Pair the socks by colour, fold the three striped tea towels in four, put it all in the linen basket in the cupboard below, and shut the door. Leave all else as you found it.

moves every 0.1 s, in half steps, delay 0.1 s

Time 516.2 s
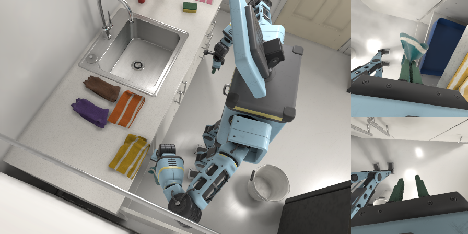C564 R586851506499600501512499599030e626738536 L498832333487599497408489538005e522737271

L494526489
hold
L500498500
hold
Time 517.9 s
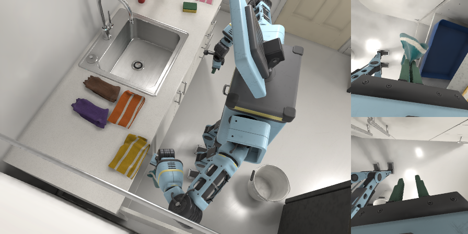C564 R586851506499600501512499599030e626737536 L497835331486599497408488538005e522738271

Le520524489
Le520524489
Le516520492
L498500501e518520493
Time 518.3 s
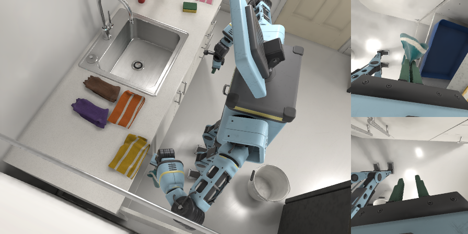C564 R586851506499600501512499599030e626737536 L497835331487599497408489538005e526743269

Le518520493
Le516520494
Le516520494
Le516520494
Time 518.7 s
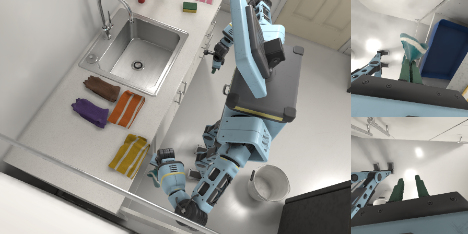C564 R586851506499600501512499599030e626737536 L497835331487599497408489537005e529747268

Le516520494
Le517520496
Le517520496
Le519522498
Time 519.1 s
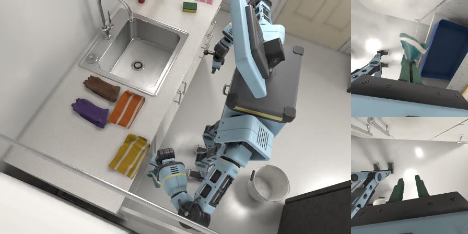C564 R586851506499600501512499599030e626737536 L497835331487599497408489537005e533752267

Le519524498
Le520526499
Le520528499
Le523528499
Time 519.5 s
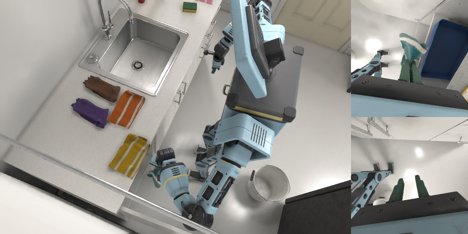C564 R586851506499600501512499599030e626737536 L497835331487599497408489537005e537758267

Le525532502
L498498501501500502500e527534504
Le528538506
Le530540509
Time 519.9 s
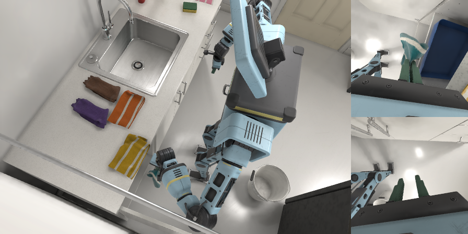C564 R586851506499600501512500599030e626738536 L497835331487599498408488537005e543765267

L498498501e533544515
Le535548518
Le536552522
L499500498e537554526
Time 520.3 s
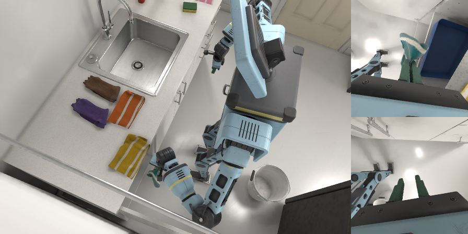C564 R586851506499600501512499599030e626737536 L497835332487599498408488537005e550775271

Le540556532
Le539554538
L498500501498500501500e538554543
Le529542535
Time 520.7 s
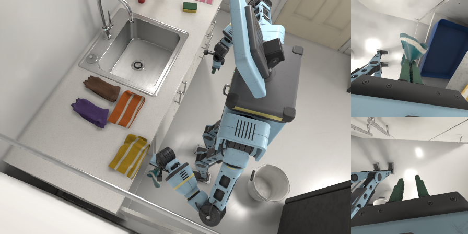C564 R586851506499600501512499599030e626737536 L497835331487599498408488537005e559787279

hold
hold
L500498500
hold
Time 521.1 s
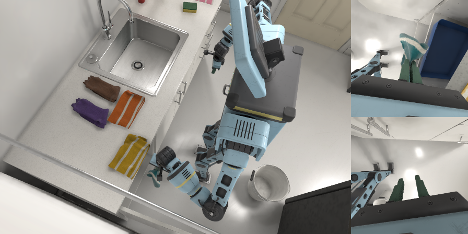C564 R586851506499600501512499599030e626737536 L497835331486599498408488538005e561790281

hold
hold
hold
R503504500499502498500e504506499 L502506499
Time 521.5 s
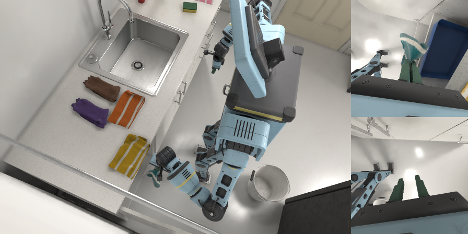C564 R586851506499600501512499599030e626737536 L497835331486599498408488538005e561789281

R509516498497502497500e502514499 L506520498499500496500e509516508
R515530496499500496500e494524502 L510534497e513528513
R509536495499500496500e491532505 L509538498499498496500e512536511
R504540499e491538505 L504542499e509544511
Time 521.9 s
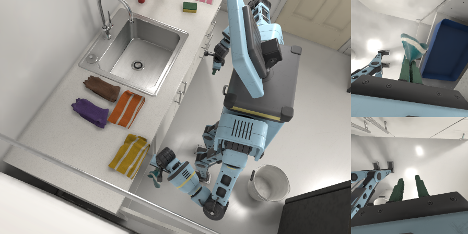C564 R588856505502600499513500599030e625743537 L499841331489599497408491538005e563795283

R501546502e489540506 L500546500e509548511
R500554500e487548506 L500554500e511552514
R497548500e489544506 L496544501e507550512
R498540501e493538504 L497538503e504546507
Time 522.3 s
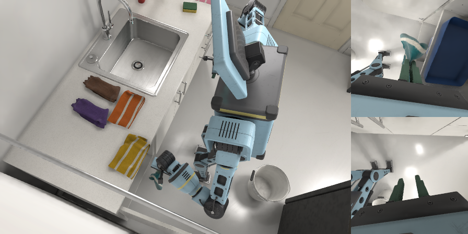C564 R589867505503600499513500599030e623753538 L500852331490599497407492537005e565806285

R496538501e494536505 L498536501e504546507
R497540500e493538504 L499538498e505546506
R497538500e495536504 L497536500e504546507
R498534501e497534503 L498534501e502544506
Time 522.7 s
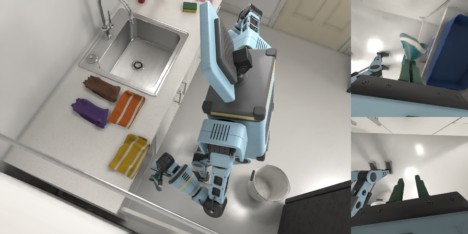C564 R588876505502600499513500599030e621761539 L499860331490599497408492537005e566816287

R498534501e497532503 L498534501e504544505
R498538501501500502500e494536502 L498538501500500503500e506544508
R500538500e494536502 L498536501e506544508
R497538500e496536501 L500538500e505544509
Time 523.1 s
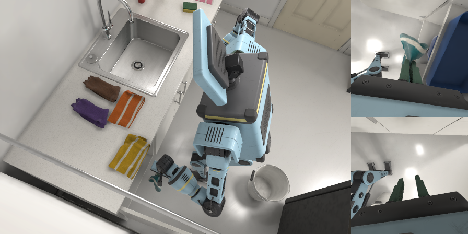C564 R588884505502600500513500599030e620769539 L499868331489599497408491537005e567825288

R497536500e497536503 L497536500e504544507
R498538501e497534503 L497536500e504544507
R498538501e496536501 L498536501e505544509
R498538501500500503500e496534501 L498536501e506544511
